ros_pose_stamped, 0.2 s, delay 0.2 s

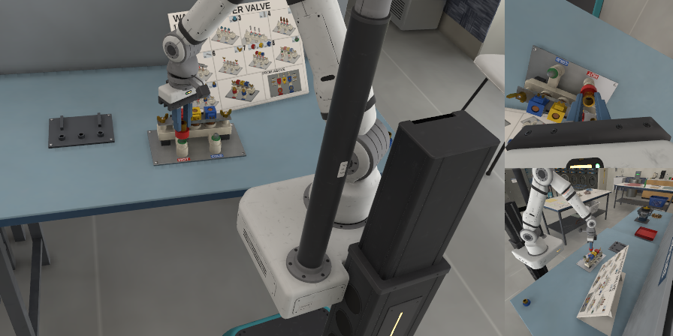R 430 257 104, 0 0 -100, -38 93 0, 20. Base. Camera -607 564 893, 68 -34 -65, -38 -92 9
pose: {position: {x: 0.4298, y: 0.2570, z: 0.1036}, orientation: {x: -0.192, y: 0.981, z: 0.000, w: 0.001}}
gripper: {position: 0.0204}
base: {forward: 0.0000, left: 0.0000, turn_left: 0.000}

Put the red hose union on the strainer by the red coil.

pose: {position: {x: 0.4308, y: 0.2576, z: 0.0899}, orientation: {x: -0.192, y: 0.981, z: 0.000, w: 0.001}}
gripper: {position: 0.0000}
base: {forward: -0.0002, left: 0.0000, turn_left: 0.000}
